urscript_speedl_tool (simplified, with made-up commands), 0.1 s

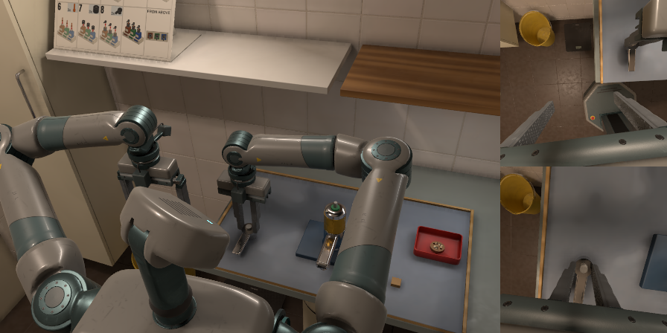R -81 916 897, 0 100 0, 92 0 -38, 34. L -286 790 831, 0 100 0, 96 0 -29, 128. Camera 965, -5 62 78, 100 8 0

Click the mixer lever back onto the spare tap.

right: speedl(in_tool([0.000, 0.000, 0.000, 0.00, 0.00, 0.00]), a=5)
right: rq_move(255)
left: speedl(in_tool([0.000, 0.000, 0.000, 0.00, 0.00, 0.00]), a=5)
left: rq_move(0)
